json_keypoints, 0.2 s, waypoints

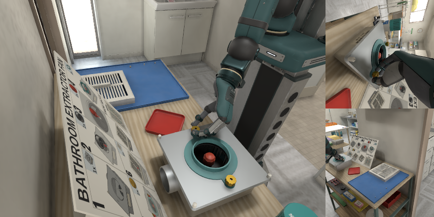R 553 242 104, 60 -25 -76, 33 94 -5, 17, tips 15 30 125, 21 63 126, 4 62 126. Base. Camera 837 544 496, -38 -67 -64, -89 45 5
{"arm": {"points": [481.7, 272.7, 194.8, 547.2, 224.8, 104.5, 559.5, 259.7, 102.5], "thumb": [14.8, 30.3, 125.3], "index": [21.4, 63.0, 125.9], "middle": [4.1, 61.7, 125.6]}, "base": [0.0, 0.0, 0.000]}

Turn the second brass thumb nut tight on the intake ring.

{"arm": {"points": [494.5, 273.5, 202.8, 550.2, 233.6, 103.8, 558.5, 251.7, 103.2], "thumb": [16.4, 44.4, 120.8], "index": [20.4, 54.8, 123.3], "middle": [4.1, 59.1, 124.0]}}
